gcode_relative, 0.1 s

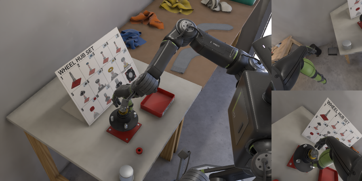R 544 -53 150, -1 -1 -100, 87 -49 0, 47, tips 15 16 124, 24 77 125, 6 77 125, -10 40 66, -22 39 60. L 400 361 224, 0 0 -100, -100 0 0, 96, tips 15 12 123, 21 -106 124, 4 -106 125, -13 -107 122, -28 -104 102. Base. Camera 388 635 989, 10 -68 -72, -99 -15 0

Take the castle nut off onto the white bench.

T1 G91 G1 X0.1 Y0.3 Z0.0 A0.0 B0.0 C0.0 S40.2
T1 M100 (thumb) 0.0 4.7 0.0
T1 M100 (index) -0.2 -5.4 0.1
T1 M100 (middle) 1.0 -5.0 0.0
